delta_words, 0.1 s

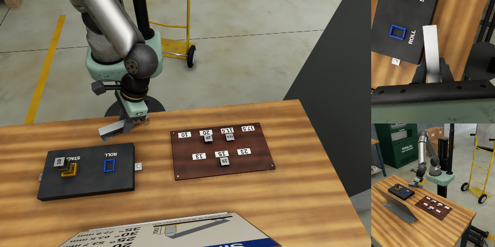R -177 551 353, -35 92 -18, -47 0 88, 25. Camera 1446, 1 84 54, 100 -1 0

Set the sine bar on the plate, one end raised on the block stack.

R left 15 up 20 near 17 tipnear 3 cw 5 tipleft 6 close 25
